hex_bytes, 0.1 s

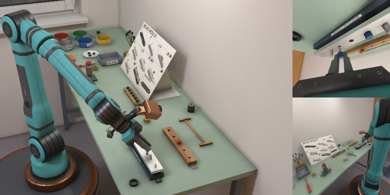R 18 966 1209, 69 72 -4, 5 0 100, 14. Camera 1050, 1 52 85, 100 -1 0

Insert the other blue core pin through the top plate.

80980280B7F980F807FF9
